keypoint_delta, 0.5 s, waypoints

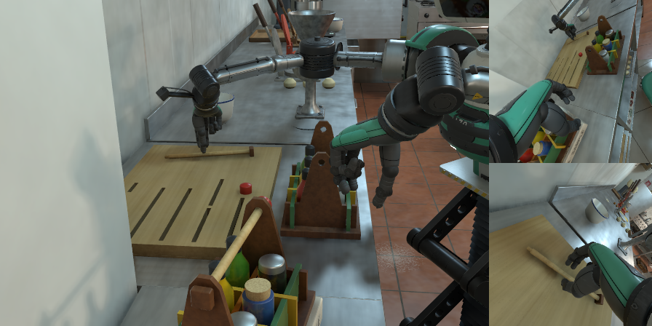R -126 485 1377, 2 100 0, -10 1 100, 29, tips 16 26 123, 24 70 125, 6 70 125, -10 40 65, -21 39 59. L 164 337 733, -4 100 6, 59 8 -80, 40, tips 15 -19 124, 24 -75 126, 7 -75 125, -10 -41 66, -21 -39 59. Base. Camera 549, -1 36 93, 100 3 0

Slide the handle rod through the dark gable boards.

R500524498501500496500500505t500498501i500500500m500499501r499500501l500500500 L500500500503500496498500504t500500500i500500500m500500500l500500500 B500500500
